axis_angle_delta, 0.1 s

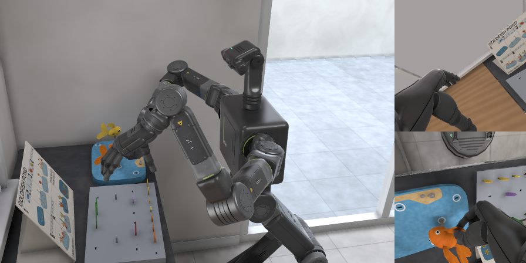R 437 -331 120, 67 -52 -54, -23 55 -80, 0, tips 15 40 124, 16 53 126, 7 45 63, -10 43 56, -22 42 51. L 455 380 482, 0 0 -100, -100 0 0, 96, tips 15 12 123, 21 -106 124, 4 -106 125, -13 -107 122, -28 -104 102. Base. Camera 500 1346 1089, -20 -87 -46, -98 20 3

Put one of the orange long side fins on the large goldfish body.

right position: 0.1 -0.5 -0.3; thumb: 0.3 1.2 -0.4; index: 0.2 -1.2 -0.4; middle: 0.0 0.0 0.0; ring: 0.0 0.0 0.0; little: 0.1 -0.1 0.1
left position: 0.0 0.0 0.0
base: 0.0 0.0 0.0
